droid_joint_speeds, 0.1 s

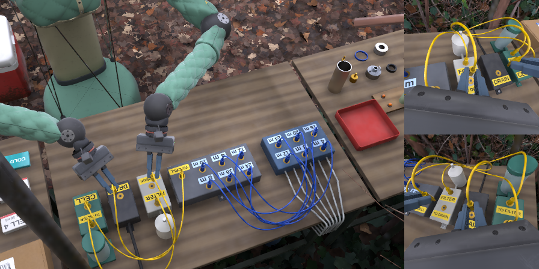R joints 96 41 -108 99 -135 43 66, 954 -134 125, 73 23 -65, 29 -96 0, 13. L joints 64 28 -62 91 -133 58 24, 972 -4 127, 63 -42 -65, -56 -83 0, 13. Torso joints 575. Camera 1548 -171 1305, -46 27 -85, 47 88 2

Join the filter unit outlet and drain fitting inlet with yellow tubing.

[-0.06, -0.01, 0.02, 0.01, -0.08, 0.01, 0.05, 1.00, -0.05, 0.00, -0.01, 0.02, -0.06, -0.02, 0.03, 1.00, -0.001]
